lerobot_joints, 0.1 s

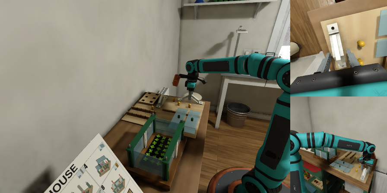R joints 42 -2 108 0 74 -39, 480 -377 54, 0 0 -100, 6 100 0, 48. Camera 423 697 620, 31 -83 -47, -94 -33 -4
{"j1.pos": 42.1, "j2.pos": -2.3, "j3.pos": 108.2, "j4.pos": 0.2, "j5.pos": 74.0, "j6.pos": -38.6, "grip.pos": 44}

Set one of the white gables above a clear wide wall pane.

{"j1.pos": 42.1, "j2.pos": -2.3, "j3.pos": 108.1, "j4.pos": 0.2, "j5.pos": 74.1, "j6.pos": -38.5, "grip.pos": 7}
